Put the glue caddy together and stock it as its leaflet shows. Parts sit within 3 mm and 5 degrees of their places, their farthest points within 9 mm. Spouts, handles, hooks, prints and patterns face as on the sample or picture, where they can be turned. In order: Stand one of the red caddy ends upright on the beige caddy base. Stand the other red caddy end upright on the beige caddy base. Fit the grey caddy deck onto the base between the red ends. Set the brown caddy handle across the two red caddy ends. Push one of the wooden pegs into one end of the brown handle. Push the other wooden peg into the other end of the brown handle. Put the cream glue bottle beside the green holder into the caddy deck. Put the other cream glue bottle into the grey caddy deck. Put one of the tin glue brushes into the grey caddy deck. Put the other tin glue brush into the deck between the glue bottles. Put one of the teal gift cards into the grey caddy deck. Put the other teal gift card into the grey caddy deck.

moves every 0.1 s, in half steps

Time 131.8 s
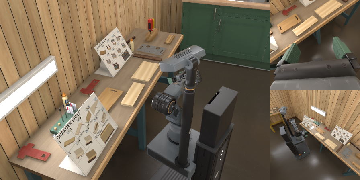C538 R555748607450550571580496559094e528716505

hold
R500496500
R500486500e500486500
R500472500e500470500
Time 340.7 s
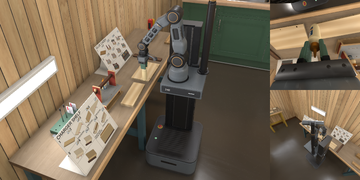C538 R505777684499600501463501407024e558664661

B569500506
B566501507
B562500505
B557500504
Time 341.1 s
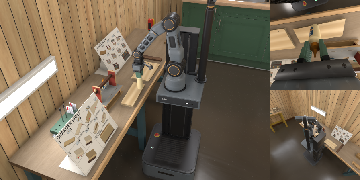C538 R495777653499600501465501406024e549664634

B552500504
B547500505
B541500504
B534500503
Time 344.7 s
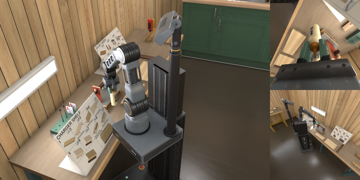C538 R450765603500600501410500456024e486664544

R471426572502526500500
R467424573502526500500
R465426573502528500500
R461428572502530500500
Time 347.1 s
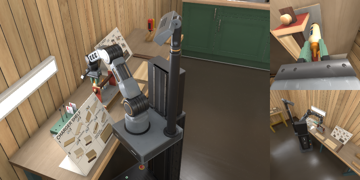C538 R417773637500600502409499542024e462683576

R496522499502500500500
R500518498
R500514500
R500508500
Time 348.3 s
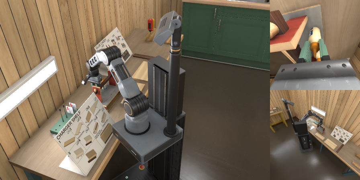C538 R416786637500600501409499542024e459687580

R500528500
R500520500
R502514500
R500506500
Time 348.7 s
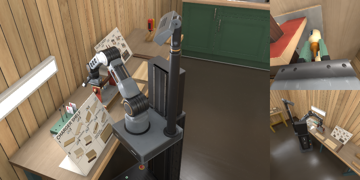C538 R416790637500600501409499542024e458690582

hold
hold
hold
R500500500500500502510
hold
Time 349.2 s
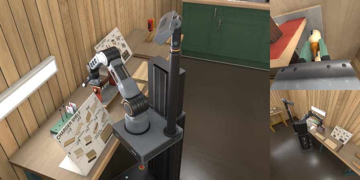C538 R416790637499600501409499542024e458690582

R502500500500500500500
hold
hold
hold
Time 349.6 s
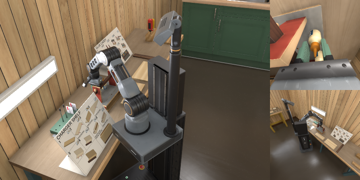C538 R417790637499600501409499542034e458690582

R500490500
R500476500
R500460500
R500452500
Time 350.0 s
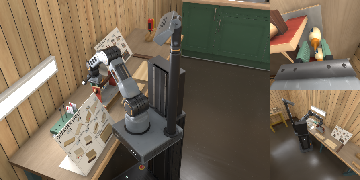C538 R417785637499600501409499542034e459688580

R500454500
R498464500
R498478500
R500490500
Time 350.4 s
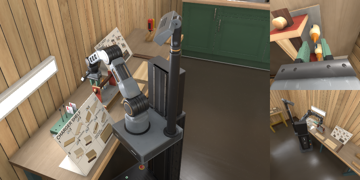C538 R416778637499600501409499542034e461685578

hold
hold
hold
R486484503498502502494
R471468506497506507500
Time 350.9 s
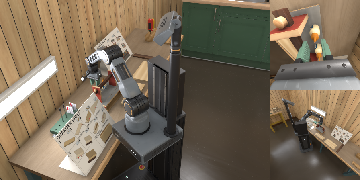C538 R416777637498600501410498543034e461685578

R451464499496512511500
R433472484495516513500
R421486458492518512500
R420502436488520513500
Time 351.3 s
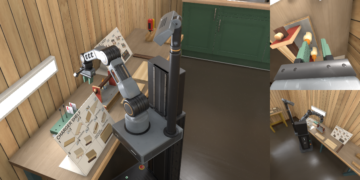C538 R403771634490599497415493552034e458685576

R425512420487520513500
R430516415484520512500
R434520412484520510500
R434524412484520510500
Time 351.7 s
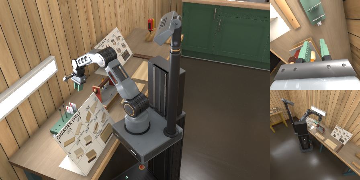C538 R387774616481598489424493565028e452685571

R436526414484520510500
R439528417483520508500
R446534430485518507500
R455538446489516506500
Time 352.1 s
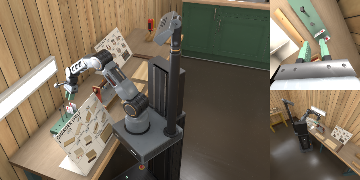C538 R374780599473594481435497576028e446687567

R470536468491514504500
R482530482493510504500
R492516493
R498506498
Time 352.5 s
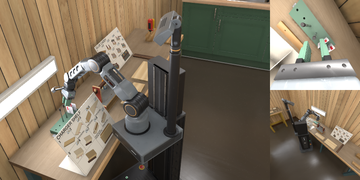C538 R370787594469593478440499580028e443690567

R500500500
hold
R500502500
R495514497
R490530494
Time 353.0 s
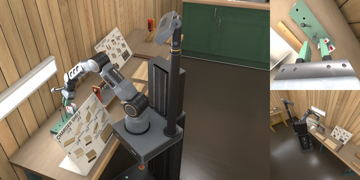C538 R370788594469593478440499580028e442691567

R486538493
R486540493502500498500
R489532494
R492524493500500500500
